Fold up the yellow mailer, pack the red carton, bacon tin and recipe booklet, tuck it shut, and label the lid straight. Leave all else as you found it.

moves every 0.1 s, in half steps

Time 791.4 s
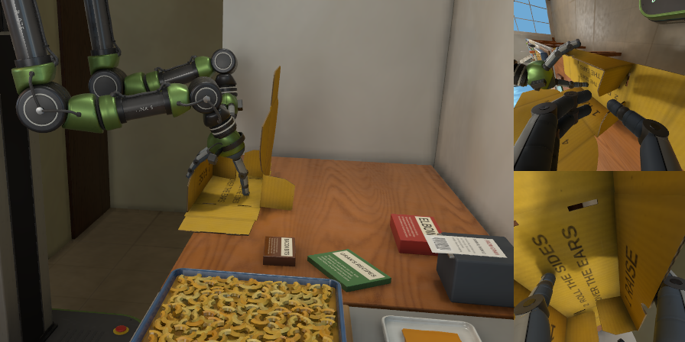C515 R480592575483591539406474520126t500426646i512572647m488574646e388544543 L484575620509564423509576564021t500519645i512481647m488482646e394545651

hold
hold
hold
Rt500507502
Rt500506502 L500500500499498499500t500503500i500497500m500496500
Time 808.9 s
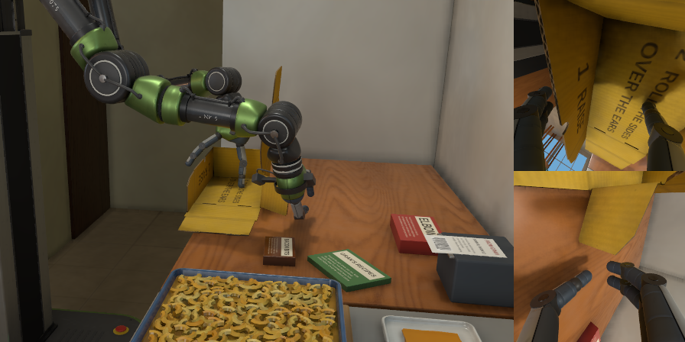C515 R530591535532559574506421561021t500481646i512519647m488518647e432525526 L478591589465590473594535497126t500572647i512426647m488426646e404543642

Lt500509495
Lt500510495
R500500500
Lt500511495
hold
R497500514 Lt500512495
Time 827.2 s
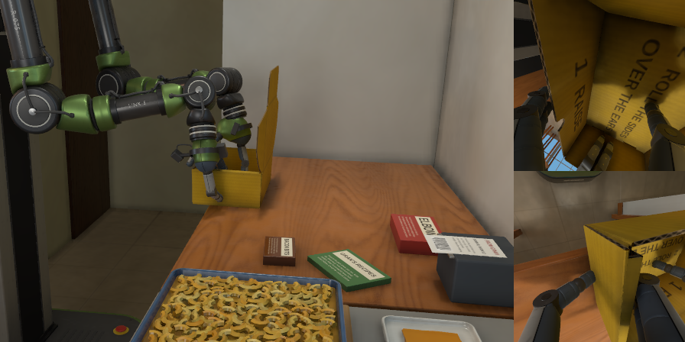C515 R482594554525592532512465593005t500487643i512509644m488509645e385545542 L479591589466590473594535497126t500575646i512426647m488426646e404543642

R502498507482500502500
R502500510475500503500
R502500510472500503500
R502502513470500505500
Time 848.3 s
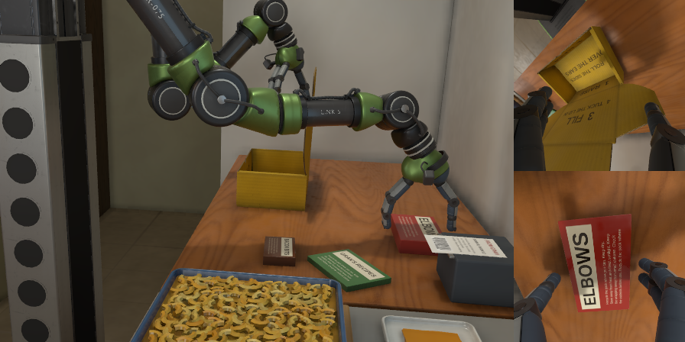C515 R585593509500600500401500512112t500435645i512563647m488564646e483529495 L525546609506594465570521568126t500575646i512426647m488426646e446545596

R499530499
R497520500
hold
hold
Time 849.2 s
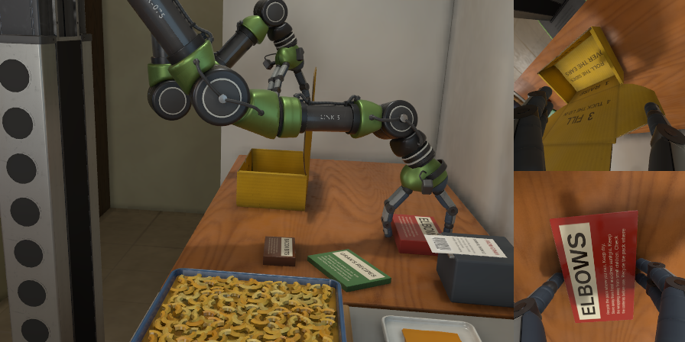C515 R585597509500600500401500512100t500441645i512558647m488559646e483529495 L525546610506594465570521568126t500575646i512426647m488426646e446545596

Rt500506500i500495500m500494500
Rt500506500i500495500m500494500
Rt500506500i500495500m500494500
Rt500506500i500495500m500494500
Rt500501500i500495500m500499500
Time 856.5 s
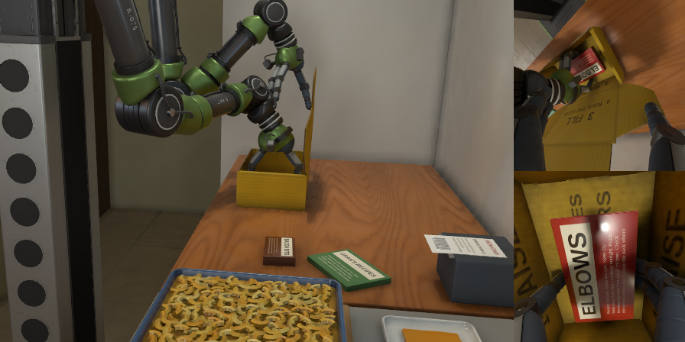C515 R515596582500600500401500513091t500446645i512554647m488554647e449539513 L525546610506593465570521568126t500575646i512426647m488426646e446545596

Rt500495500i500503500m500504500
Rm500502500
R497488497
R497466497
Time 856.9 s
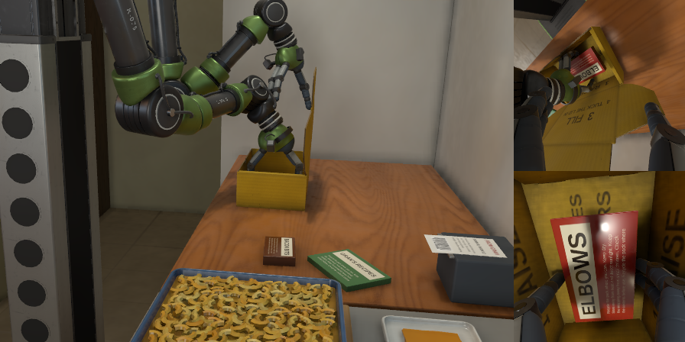C515 R515596582500600500401500513099t500442645i512557647m488557647e449539513 L525546610506593465570521568126t500575646i512426647m488426646e446545596

R497442500
R497422500
R499412499
R499406499
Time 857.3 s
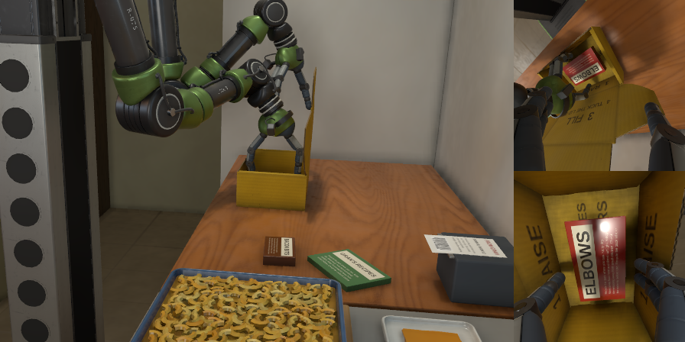C515 R515584582500600500401500513099t500442645i512557647m488557647e450539513 L525546610506593465570521568126t500575646i512426647m488426646e446545596

R499414499
R499428499
R497452497
R497474497
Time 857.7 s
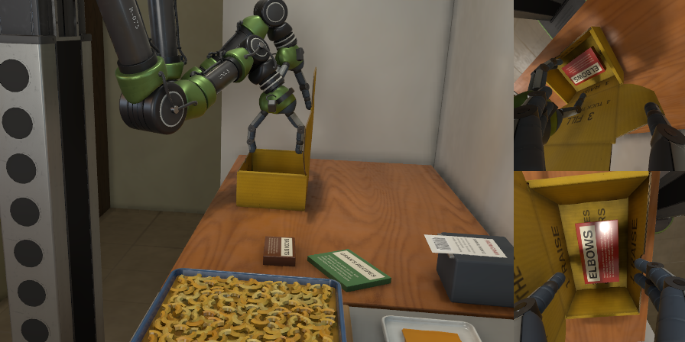C515 R515572582500600500401500513099t500442645i512557647m488557647e451538515 L525546610506593465570521568126t500575646i512426647m488426646e446545596

hold
R499496499
hold
hold
R493496485501506499500t500491500i500509500m500509500
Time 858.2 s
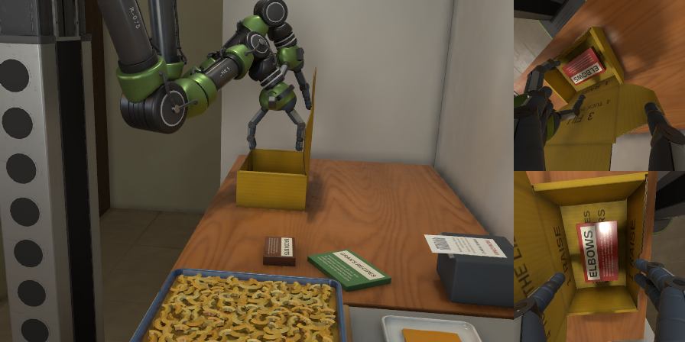C515 R515570582500600500401500513099t500442645i512557647m488557647e451538515 L525546610506593465570521568126t500575646i512426647m488426646e446545596

R484494465504514496500
R471490430507530493500
R459486399510542493500
R456484376511550491500
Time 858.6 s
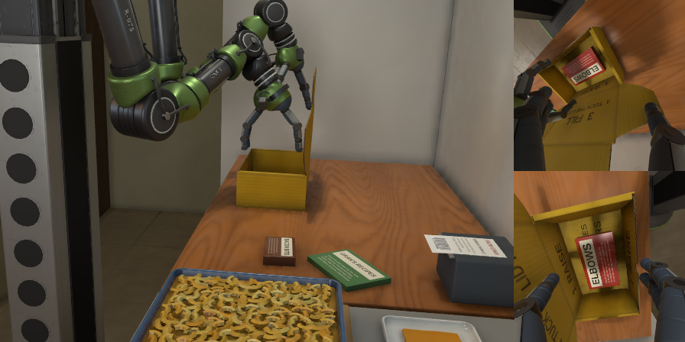C515 R511568573503600503404502527116t500433645i512566647m488566647e446541508 L525546610506593465570521568126t500575646i512426647m488426646e446545596

R458486368511552489500
R467492365511554489500
R474498363511556489500
R487504364511556489500
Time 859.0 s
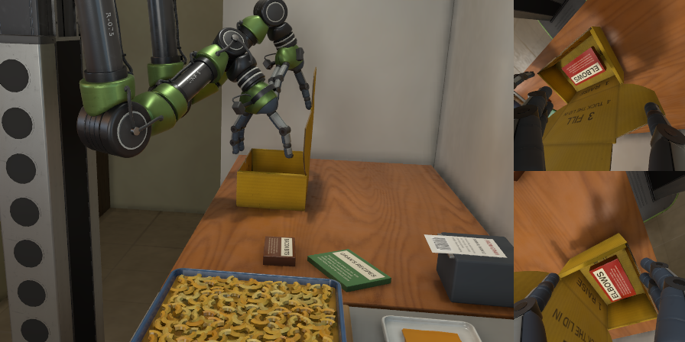C515 R505567550512599509417505556116t500433645i512566647m488566647e436545491 L525546609506593465570521568126t500575646i512426647m488426646e446545596

R496510363508558489500
R506516364508558489500
R511520365510560487500
R515522367510562487500
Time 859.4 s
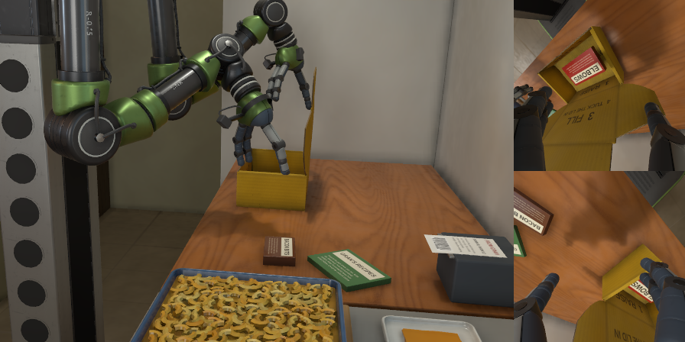C515 R506569529520597510438505578116t500433645i512566647m488566647e425545480 L525546609506593465570521568126t500575646i512426647m488426646e446545596

R515522367510562484500
R516524368510564484500
R516524371508562483500
R518524381507560484500
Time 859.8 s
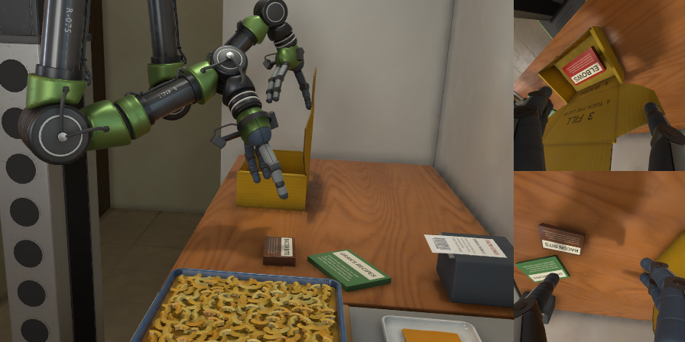C515 R510573504533594506476502597116t500433645i512566647m488566647e415543476 L525546609506593465570521568126t500575646i512426647m488426646e446545596

R515522395505552486500
R511516422503540489500
R506510448501528493500
R504504473
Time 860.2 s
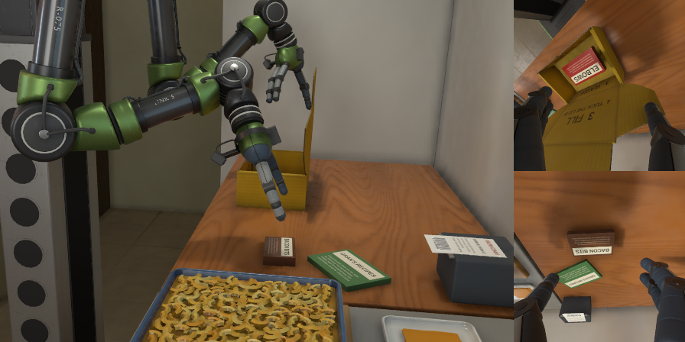C515 R513576488540592499503500600116t500433645i512566647m488566647e411543478 L525546609506594465570521568126t500575646i512426647m488426646e446545596

hold
R500500497
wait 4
R499500501
hold
hold
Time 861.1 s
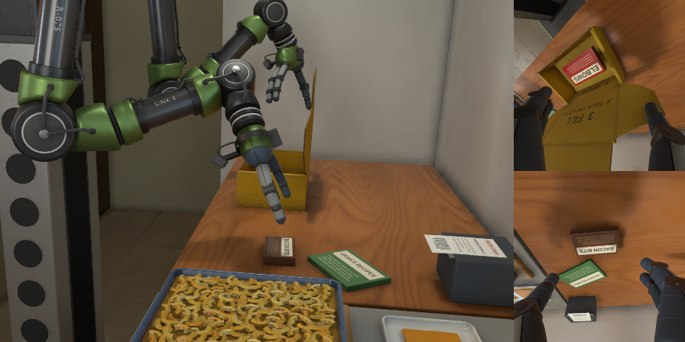C515 R513577487540591498505500600116t500433645i512566647m488566647e411543478 L525546609506594465570521568126t500575646i512426647m488426646e446545596

R499498501
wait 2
R499512499
R499528496
R498548493
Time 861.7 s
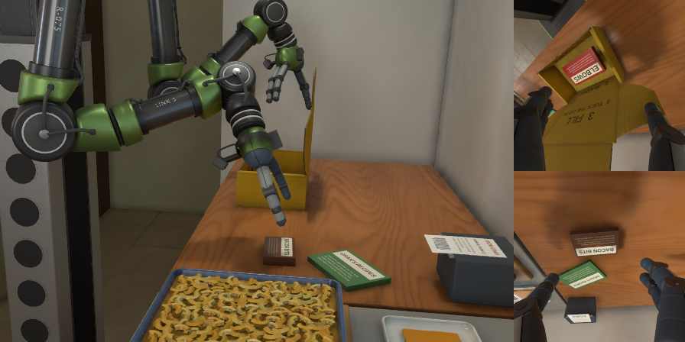C515 R513579487540591498506500600116t500433645i512566647m488566647e411543478 L525546609506594465570521568126t500575646i512426647m488426646e446545596

R500562492
R501566493
R499564496
R499554499
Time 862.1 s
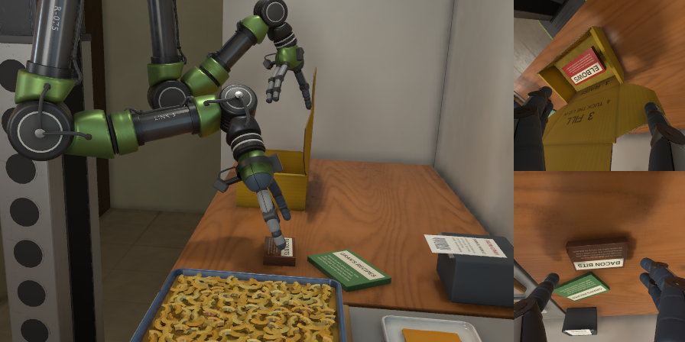C515 R514588486540592498506500600116t500433645i512566647m488566647e410543478 L525546609506594465570521568126t500575646i512426647m488426646e446545596

R497544500
R499532499
R497520500
R499510499
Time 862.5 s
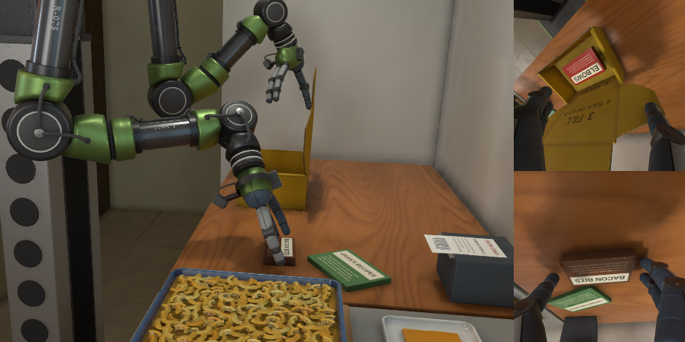C515 R514596486540591498506500600116t500433645i512566647m488566647e410542478 L525546609506594465570521568126t500575646i512426647m488426646e446545596

hold
hold
hold
Rt500505500i500497500m500497500
Ri500496500m500496500
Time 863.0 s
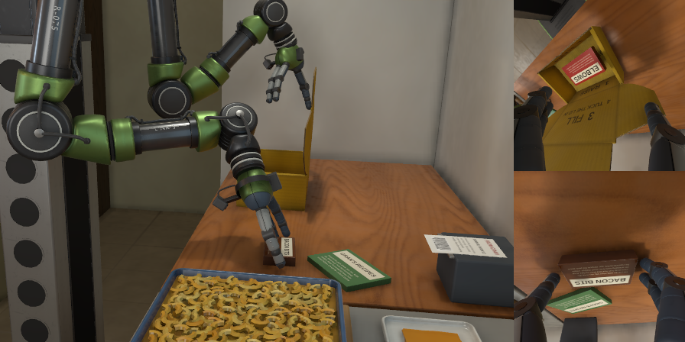C515 R514597486540591498505500600112t500435645i512564647m488564647e410542478 L525546609506594465570521568126t500575646i512426647m488426646e446545596

Rt500505500m500496500
Rt500505500i500496500m500496500
Rt500505500i500496500m500496500
Rt500505500i500496500m500496500
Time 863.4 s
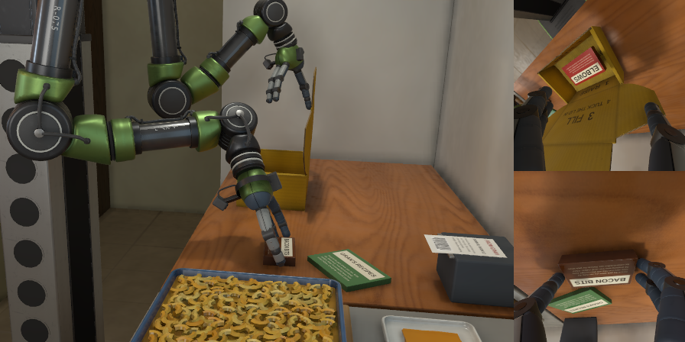C515 R514597486540591498506500600102t500441645i512560647m488560647e410542478 L525546609506594465570521568126t500575646i512426647m488426646e446545596

Rt500505500i500496500m500496500
Rt500505500i500496500m500496500
Rt500505500i500496500m500496500
Rt500505500i500496500m500496500
Rt500500501i500495500m500501500
Rt500504500i500497500m500498500
Rt500510501i500495501m500494501
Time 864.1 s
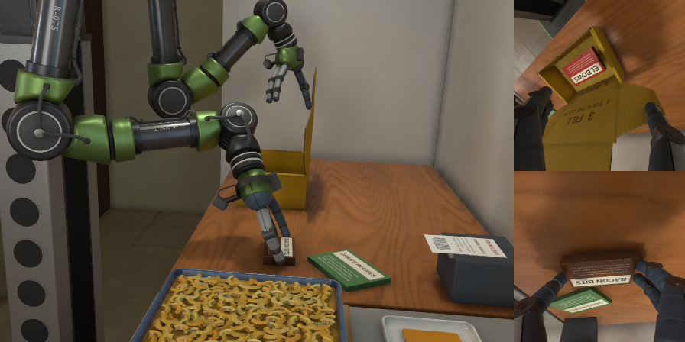C515 R514597486540591498506500600092t500446646i512555647m488556647e410542478 L525546609506594465570521568126t500575646i512426647m488426646e446545596

Rt500514500i500492501m500491501
R497496500i500491501
R497484500i500490501m500490501
R497468506500498500500
R495446526500486500500
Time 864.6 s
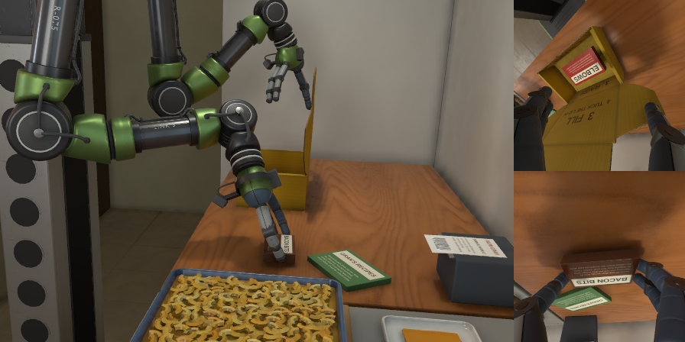C515 R513595486540591498505500600090t500448646i512556647m488556647e410542478 L525546609506594465570521568126t500575646i512426647m488426646e446545596

R490432554501472501500
R483434587503460503500
R478446609503452503500
R474450619503448503500
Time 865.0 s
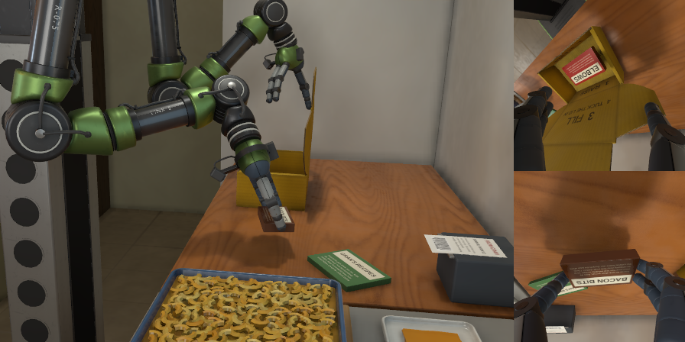C515 R511584498539592506485499599090t500448646i512556647m488556647e410542475 L525546609506594465570521568126t500575646i512426647m488426646e446545596

R474444619503446503500
R475436615503446503500
R478436615500444503500
R486448620501444501500
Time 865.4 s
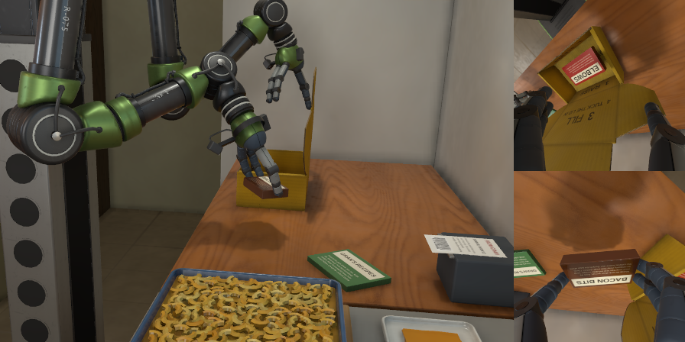C515 R507575516534592517458498591090t500448646i512556647m488556647e415543472 L525546609506594465570521568126t500575646i512426647m488426646e446545596

R499462627501444501500
R509478631501442501500
R516486633501442499500
R519494633501442499500
